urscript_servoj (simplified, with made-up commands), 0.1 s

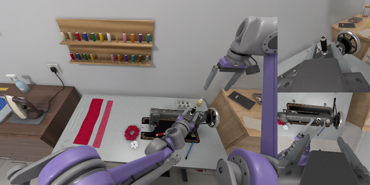R joints 18 15 56 3 82 -18, 443 -317 433, 0 0 -100, 0 -100 0, 80. L joints -46 16 132 -54 13 50, 441 -273 246, 78 -58 -24, -60 -80 0, 40. Torso joints 277. Camera 39 5 795, 69 5 -72, 7 -100 0
right: servoj([0.3156, 0.2607, 0.9766, 0.0449, 1.4322, -0.3186])
right: rq_move(0)
left: servoj([-0.8072, 0.2775, 2.3012, -0.9472, 0.2215, 0.8741])
left: rq_move(128)
set_torso([0.277])

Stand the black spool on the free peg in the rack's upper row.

left: servoj([-0.7957, 0.3224, 2.2855, -0.8927, 0.2058, 0.8177])
